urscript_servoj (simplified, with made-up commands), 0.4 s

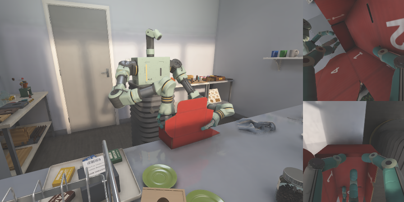R joints 64 24 -62 96 120 -138 -37, 507 -119 865, 0 0 -100, -88 48 0, 38, tips 0 -27 146, 24 15 146, -22 13 146. L joints 35 14 -12 69 123 -105 -39, 552 60 844, 2 -95 -31, -10 30 -95, 98, tips 0 55 147, 50 -29 147, -50 -29 147. Torso joints 343. Base. Camera 1175 -491 1238, -88 38 -27, 40 92 -2
right: servoj([1.1133, 0.4211, -1.0745, 1.6719, 2.0867, -2.4139, -0.6424])
right: rq_move(186)
right: set_thumb([0.000, -0.027, 0.146])
right: set_index([0.024, 0.015, 0.146])
right: set_middle([-0.022, 0.013, 0.146])
left: servoj([0.6093, 0.2518, -0.2086, 1.1959, 2.1533, -1.8376, -0.6813])
left: rq_move(80)
left: set_thumb([0.000, 0.055, 0.147])
left: set_index([0.050, -0.029, 0.147])
left: set_middle([-0.050, -0.029, 0.147])
set_torso([0.343])
set_base([0.000, 0.000, 0.0000])

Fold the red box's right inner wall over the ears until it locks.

right: servoj([1.0853, 0.4125, -1.0602, 1.6535, 2.0470, -2.4068, -0.6712])
right: rq_move(251)
right: set_thumb([0.000, -0.011, 0.140])
right: set_index([0.005, 0.003, 0.137])
right: set_middle([-0.003, 0.002, 0.136])
left: servoj([0.6061, 0.2459, -0.2074, 1.1684, 2.1429, -1.8426, -0.6994])
left: rq_move(47)
left: set_thumb([0.000, 0.082, 0.142])
left: set_index([0.051, -0.029, 0.147])
set_base([0.000, 0.000, 0.0003])
